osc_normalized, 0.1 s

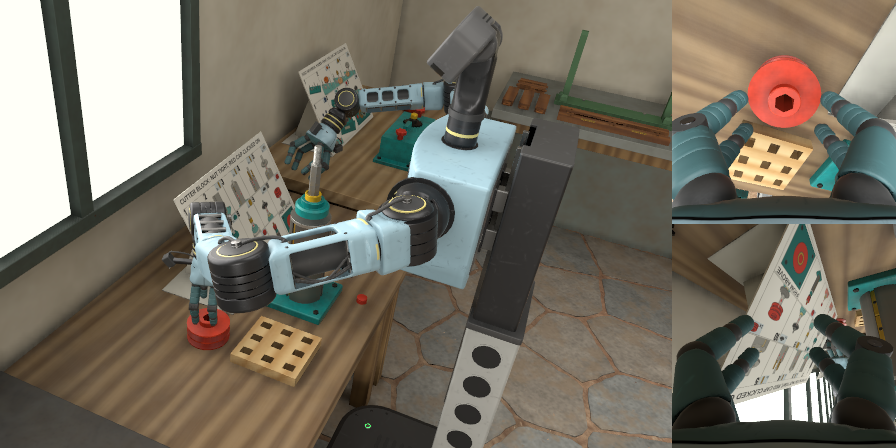R 493 -300 188, 29 63 -72, -90 43 1, 55, tips 19 -35 131, 19 35 131, -19 35 131, -19 -35 131. L 466 206 85, 0 0 -100, 36 -93 0, 66, tips 18 41 131, 19 -41 131, -19 -41 131, -19 41 131. Base. Camera -81 1073 954, 27 -80 -53, -92 -37 11

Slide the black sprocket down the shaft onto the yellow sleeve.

[0.093, -0.089, -0.072, 0.003, -0.001, -0.120, 0.03, 0.000, 0.000, 0.000, 0.000, 0.000, 0.000, 0.000, 0.000, 0.000, 0.000, 0.000, 0.000, 0.000, 0.000, 0.000, 0.000, 0.000, 0.000, -0.18, 0.000, 0.000, 0.000, 0.000, 0.000, 0.000, 0.000, 0.000, 0.000, 0.000, 0.000, 0.000, 0.000, 0.000, 0.000]
